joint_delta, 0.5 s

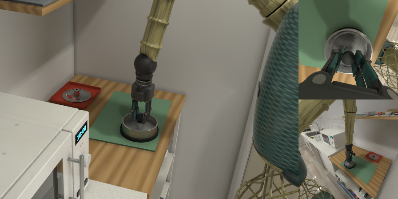R joints 127 6 12 120 122 15 154, 608 -152 82, 1 1 -100, -100 6 -1, 33. Torso joints 817. Base. Camera 311 1070 860, 19 -85 -48, -96 -26 8

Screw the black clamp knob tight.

R499483491498529487526523 B500500500
